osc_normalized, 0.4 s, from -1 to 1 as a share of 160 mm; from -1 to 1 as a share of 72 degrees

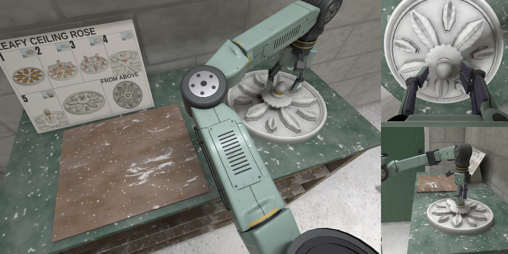R 696 -293 101, 0 0 -100, 51 86 1, 70. Base. Camera 296 145 553, 57 -15 -80, -29 -96 -2

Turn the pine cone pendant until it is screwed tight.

[0.001, -0.001, 0.074, 0.000, 0.000, 0.000, -0.16, 0.000, 0.000, 0.000]
